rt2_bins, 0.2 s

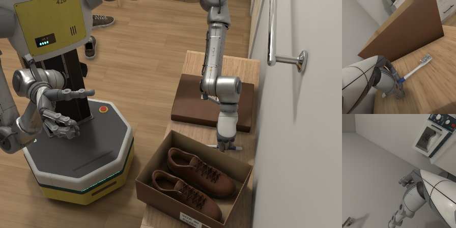R 616 -110 443, 68 71 17, 72 -70 3, 104, tips 9 -10 133, 25 112 135, 7 113 135, -11 113 131. L 679 353 3, 9 6 -99, -75 66 -3, 0, tips 18 -40 122, 19 -63 123, 7 -48 68, -11 -46 60. Camera 1245 -277 1126, -54 38 -75, 56 83 2

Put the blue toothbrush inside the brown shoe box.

0 128 128 128 128 128 128 0 128 128 128 128 128 128 128 128 128 128 128 128 129 128 131 128 128 128 255 128 128 128 128 128 128 128 128 128 128 128 128
